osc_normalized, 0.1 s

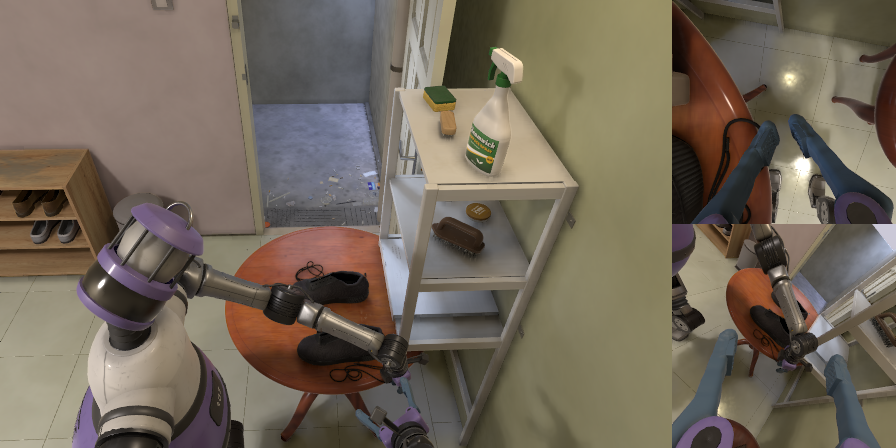R 535 -112 359, -16 89 -43, 87 33 36, 100. L 658 114 10, 20 7 -98, 34 -94 0, 14. Camera 347 -615 1322, 11 74 -66, 99 -14 2

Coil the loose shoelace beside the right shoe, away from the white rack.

[0.000, 0.000, 0.000, 0.000, 0.000, 0.000, -1.00, -0.003, 0.007, -0.012, 0.000, 0.000, 0.000, 0.72]
